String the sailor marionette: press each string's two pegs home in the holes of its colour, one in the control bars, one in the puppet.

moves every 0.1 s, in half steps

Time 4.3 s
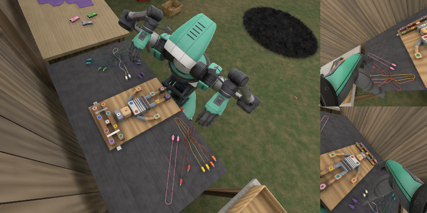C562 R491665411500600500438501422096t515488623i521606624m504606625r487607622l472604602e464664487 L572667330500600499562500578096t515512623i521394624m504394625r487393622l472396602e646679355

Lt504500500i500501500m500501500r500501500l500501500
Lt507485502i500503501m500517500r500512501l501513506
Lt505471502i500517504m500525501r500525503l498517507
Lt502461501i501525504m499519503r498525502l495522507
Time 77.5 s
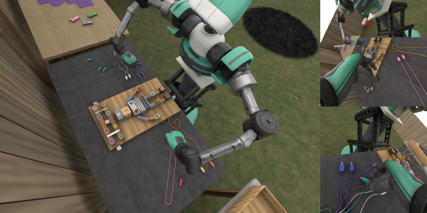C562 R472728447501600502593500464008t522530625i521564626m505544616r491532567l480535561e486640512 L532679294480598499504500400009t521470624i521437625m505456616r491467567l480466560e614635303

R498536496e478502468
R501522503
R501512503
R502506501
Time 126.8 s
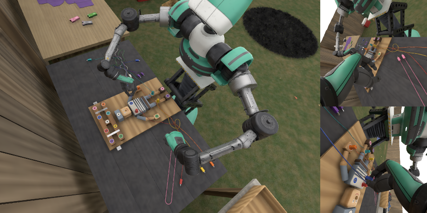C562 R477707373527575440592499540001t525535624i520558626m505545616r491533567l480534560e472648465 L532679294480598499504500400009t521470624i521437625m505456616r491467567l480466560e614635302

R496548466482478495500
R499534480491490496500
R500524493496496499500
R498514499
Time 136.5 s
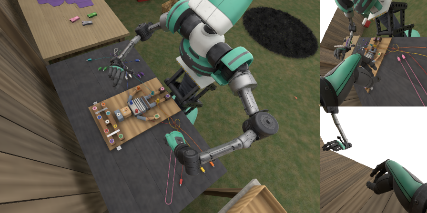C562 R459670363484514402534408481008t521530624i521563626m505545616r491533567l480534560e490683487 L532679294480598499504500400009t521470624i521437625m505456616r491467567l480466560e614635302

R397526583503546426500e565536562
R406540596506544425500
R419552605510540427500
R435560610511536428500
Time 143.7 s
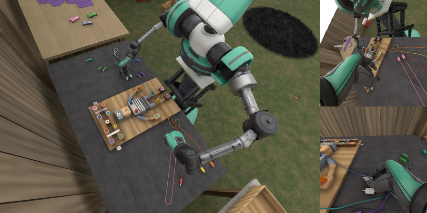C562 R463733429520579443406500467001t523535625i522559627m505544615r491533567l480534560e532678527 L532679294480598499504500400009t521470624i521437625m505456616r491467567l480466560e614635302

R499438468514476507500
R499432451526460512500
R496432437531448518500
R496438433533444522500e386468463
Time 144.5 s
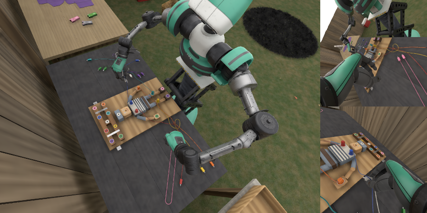C562 R463711406514599492448501414002t523535625i522559627m505544616r491533567l480534560e499675512 L532679294480598499504500400009t521470624i521437625m505456616r491467567l480466560e614635302

R503466408517440540500
R503478408514440540500
R502486410510440543500
R503492411505440544500
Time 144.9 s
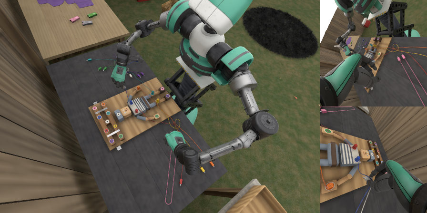C562 R462708389488599502488501401002t523535625i522559627m505544616r491533567l480534560e490679492 L532679294480598499504500400009t521470624i521437625m505456616r491467567l480466560e614635303

R502498413499440545500
R503500416496442543500
R502500417491442542500
R502500417487440542500
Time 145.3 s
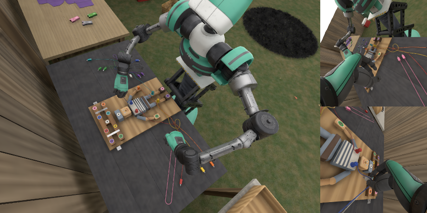C562 R461707373464593492524501403002t523535625i522559627m505544616r491533567l480534560e486680479 L532679294480598499504500400009t521470624i521437625m505456616r491467567l480466560e614635303

R502504417482440541500
R500508421477442538500
R499512430477448531500
R495512442479456525500
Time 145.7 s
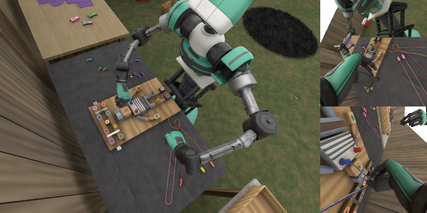C562 R461709354450577460563500422002t523535625i522559627m505544616r491533567l480534560e486681472 L532679294480598499504500400009t521470624i521437625m505456616r491467567l480466560e614635303

R496512455483468518500
R495512463490480512500
R498514477
R499514490
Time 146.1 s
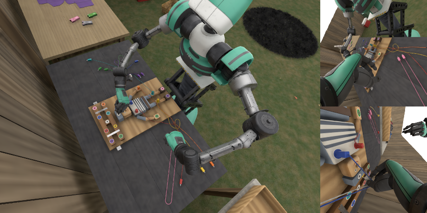C562 R460711348451571450572500430002t523535625i522559627m505544616r491533567l480534560e486681467 L532679294480598499504500400009t521470624i521437625m505456616r491467567l480466560e614635303

R501510498
hold
hold
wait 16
R502506501
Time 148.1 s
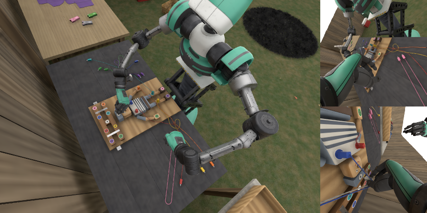C562 R460712348451571450572500430002t523535625i522559627m505544616r491533567l480534560e486682467 L532679294480598499504500400009t521470624i521437625m505456616r491467567l480466560e614635303

R501510503
R501510503
hold
hold
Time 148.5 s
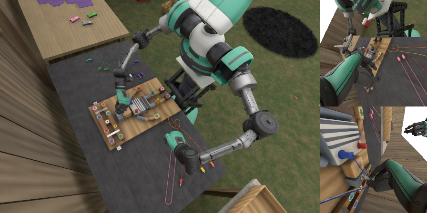C562 R460714348451571450572500430002t523535625i522559627m505544616r491533567l480534560e487682467 L532679294480598499504500400009t521470624i521437625m505456616r491467567l480466560e614635303

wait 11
R500502500
R500506500
R500508500
R502508501
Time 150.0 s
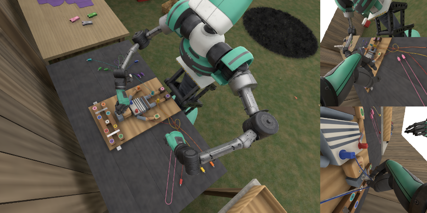C562 R460715348451571450572500430002t523535625i522559627m505544616r491533567l480534560e487683467 L532679294480598499504500400009t521470624i521437625m505456616r491467567l480466560e614635303

R503510502
R505514503
R504512505
hold
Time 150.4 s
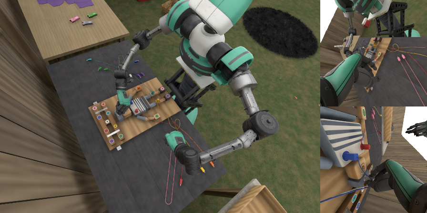C562 R461717348451571449572500430001t523535625i522559627m505544615r491533567l480534560e488683468 L532679294480598499504500400009t521470624i521437625m505456616r491467567l480466560e614635303

hold
R500502500
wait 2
Rt501493500i500502500
Rt503493499i500503500
Rt504493499i500504500
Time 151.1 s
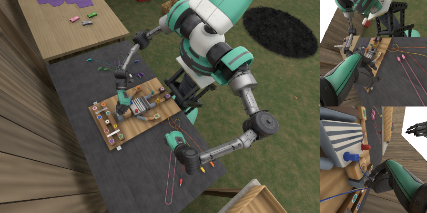C562 R461717348451571449572500430005t523532625i522560627m505544615r491533567l480534560e488683468 L532679294480598499504500400009t521470624i521437625m505456616r491467567l480466560e614635303

Rt501496500i500502500
Rt497500501
Rt496503501i499501500
Ri499502500
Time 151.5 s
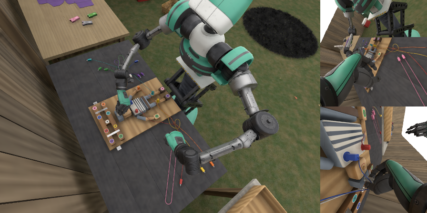C562 R461717349451571449572500430010t523528625i522562627m505544615r491533567l480534560e488683468 L532679294480598499504500400009t521470624i521437625m505456616r491467567l480466560e614635303

Ri499503500
hold
hold
R500504500t499500500i500498499
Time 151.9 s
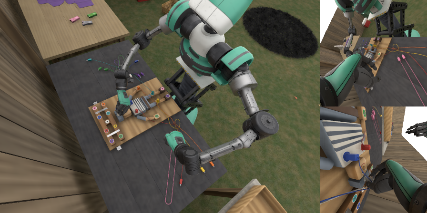C562 R461717349451571449572500430009t522530625i521565627m505544615r491533567l480534560e488683468 L532679294480598499504500400009t521470624i521437625m505456616r491467567l480466560e614635303

R501508498
R501510498
R500512500m500502502
R500514500m500504505
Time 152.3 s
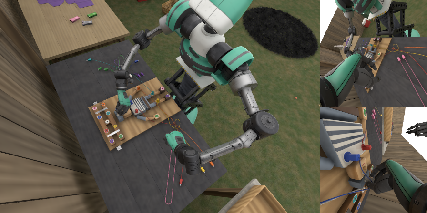C562 R461717348450570449572500430007t522530625i521563626m505543614r491533567l480534560e488684468 L532679294480598499504500400009t521470624i521437625m505456616r491467567l480466560e614635303

R500514500m501506507
R498516499m502507507
R498516499m501508507
R498520499m500509506
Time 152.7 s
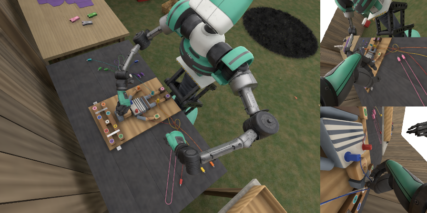C562 R461718348450570449572500430008t522530625i521563626m505543616r491533567l480534560e488684467 L532679294480598499504500400009t521470624i521437625m505456616r491467567l480466560e614635303

R498522499m498510506
R497522498m498512506
R498518499m496513507
R498498506m496514509
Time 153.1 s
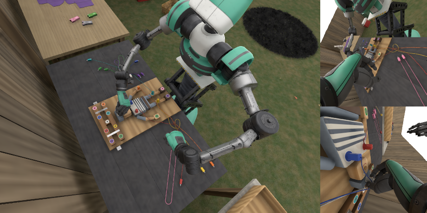C562 R461718348450570449572500430008t522530625i521563626m505544614r491533567l480534560e488684467 L532679294480598499504500400009t521470624i521437625m505456616r491467567l480466560e614635303

R502478511m496515510
R502476508m499513509
Rm503498500
Rm503489495
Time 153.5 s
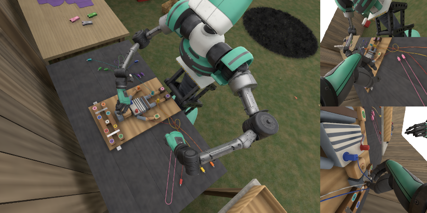C562 R461715349451571450572500430014t521530625i521563626m504555623r491533567l480534560e487683469 L532679294480598499504500400009t521470624i521437625m505456616r491467567l480466560e614635302

R500496500m502488493
hold
Rm500497497
hold
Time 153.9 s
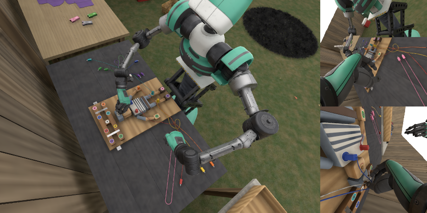C562 R461715349451571450572500430009t521530625i521563626m505545617r491533567l480534560e487683469 L532679294480598499504500400009t521470624i521437625m505456616r491467567l480466560e614635303

hold
R503496502
R508482513501502498500
R514466526502510497500
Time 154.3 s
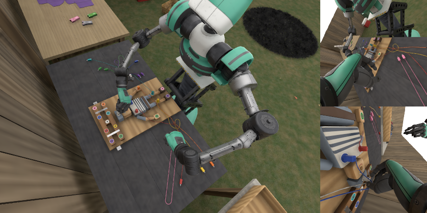C562 R462714350451571450571500430009t521530625i521563626m505545616r491533567l480534560e487683470 L532679294480598499504500400009t521470624i521437625m505456616r491467567l480466560e614635303

R509450542509528489500
R499442552515544481500
R485442562518558473500
R477450568516566468500
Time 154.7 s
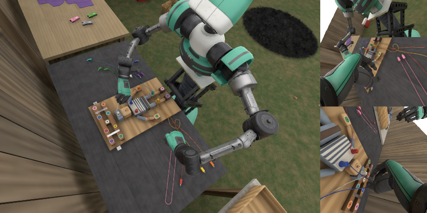C562 R462704361448580470551500414009t521530625i521563626m505545616r491533567l480534560e486680475 L532679294480598499504500400009t521470624i521437625m505456616r491467567l480466560e614635303

R469464576513568466500
R468476582509568465500
R464486587505568463500
R463494588503568463500
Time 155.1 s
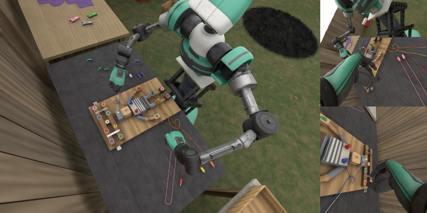C562 R455698380464593499500499400009t521530625i521563626m505545616r491533567l480534560e486679481 L532679294480598499504500400009t521470624i521437625m505456616r491467567l480466560e614635303

R463498588498568463500
R465502589495568463500
R464504591490568465500
R464510591486566467500
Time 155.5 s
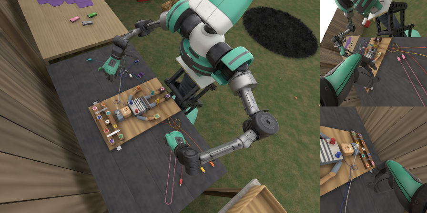C562 R450698396486599505460499408009t521530625i521563626m505545616r491533567l480534560e488678491 L532679294480598499504500400009t521470624i521437625m505456616r491467567l480466560e614635303

R464518591482566469500
R466526592478568471500
R468536589476568475500
R472544587474568478500
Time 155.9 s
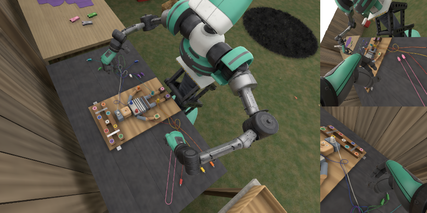C562 R443704415507599489419500441009t521530625i521563626m505545616r491533567l480534560e497677506 L532679294480598499504500400009t521470624i521437625m505456616r491467567l480466560e614635303

R471550584470566480500e569514560
R474552583468566484500e581526548
R477554583467568488500
R477554583468568494500
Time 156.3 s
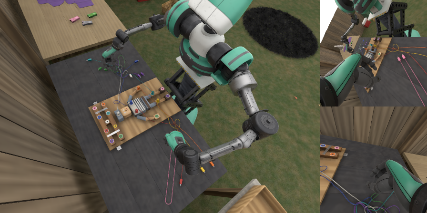C562 R438713429508594467403500478009t521530625i521563626m505545616r491533567l480534560e512681516 L532679294480598499504500400009t521470624i521437625m505456616r491467567l480466560e614635303

R478556584466568497500
R479554582466566501500
R483550573471560505500
R486544561477550506500
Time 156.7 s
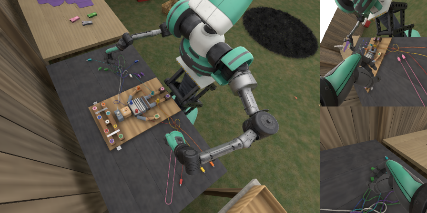C562 R433724446485583446403500526009t521530625i521563626m505545616r491533567l480534560e532692514 L532679294480598499504500400009t521470624i521437625m505456616r491467567l480466560e614635302

R489534546485534505500
R491526532491522503500
R495516518
hold
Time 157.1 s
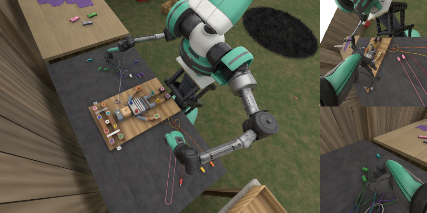C562 R431728452476579443408500539009t521530625i521563626m505545616r491533567l480534560e541697510 L532679294480598499504500400009t521470624i521437625m505456616r491467567l480466560e614635302

hold
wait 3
R499498497
hold
hold
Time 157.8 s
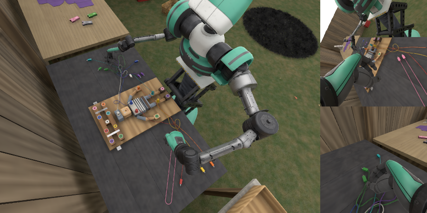C562 R431728451476579443408500539009t521530625i521563626m505545616r491533567l480534560e541697509 L532679294480598499504500400009t521470624i521437625m505456616r491467567l480466560e614635302

hold
R484498499500506500500
R468498498500512500500
R452498497500516500500
R449500497500516500500
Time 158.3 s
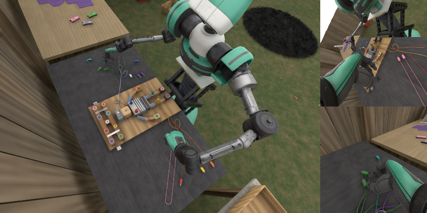C562 R426728451473579445410500545009t521530625i521563626m505545616r491533567l480534560e537699505 L532679294480598499504500400009t521470624i521437625m505456616r491467567l480466560e614635302

R453498498500512500500
R467500500500508500500
R483498501
hold
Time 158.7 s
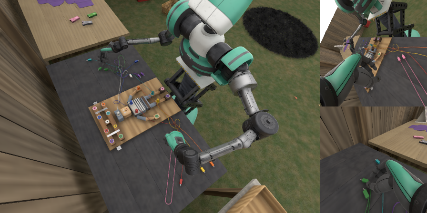C562 R418728451469579447413500550009t521530625i521563626m505545616r491533567l480534560e531701501 L532679294480598499504500400009t521470624i521437625m505456616r491467567l480466560e614635302

hold
hold
R500500500
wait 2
R499500502
R501502503
hold
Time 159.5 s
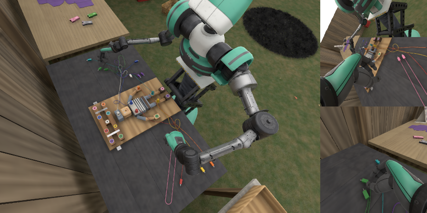C562 R418728451469579447413500550009t521530625i521563626m505545616r491533567l480534560e531701501 L532679294480598499504500400009t521470624i521437625m505456616r491467567l480466560e614635302

hold
hold
R493516488
R489532481e488506485
R487538477
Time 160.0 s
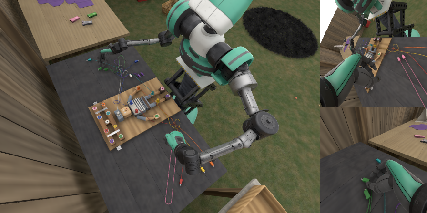C562 R417731449469579447413500550009t521530625i521563626m505545616r491533567l480534560e530702499 L532679294480598499504500400009t521470624i521437625m505456616r491467567l480466560e614635302

R489530481
R493518486
R497512493
R499506497
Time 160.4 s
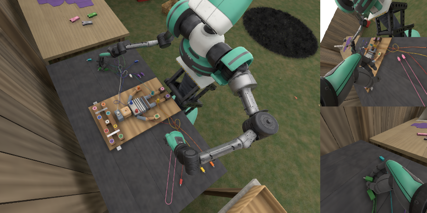C562 R415735447469579447413500550008t521530625i521563626m505544615r491533567l480534560e529703496 L532679294480598499504500400009t521470624i521437625m505456616r491467567l480466560e614635302

hold
Rm500502503
hold
R501504498
